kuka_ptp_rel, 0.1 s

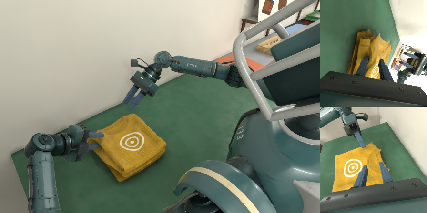R joints 81 16 -69 73 -78 62 -35, 555 83 144, 7 75 -65, 100 -9 0, 34. L joints 50 56 -41 84 116 -74 -154, 527 242 76, 17 -81 -56, 12 -55 83, 30. Torso joints 258. Base. Camera -24 410 638, 61 -50 -62, -65 -76 -1

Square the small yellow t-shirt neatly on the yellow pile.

L: PTP_REL {A1 0.05, A2 -0.09, A3 -0.03, A4 0.03, A5 -0.08, A6 0.04, A7 0.11}
